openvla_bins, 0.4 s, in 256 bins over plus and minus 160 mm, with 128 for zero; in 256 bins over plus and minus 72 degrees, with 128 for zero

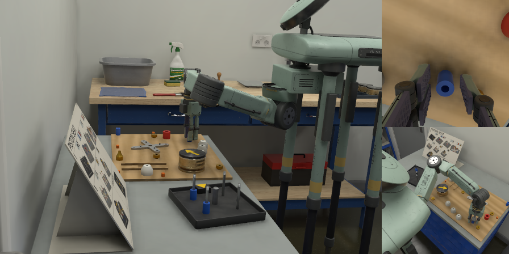R -5 32 1956, -4 97 25, -53 -24 82, 36. Base. Camera 1415, 5 -97 -25

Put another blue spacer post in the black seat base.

128 128 128 128 128 128 21 128 128 128
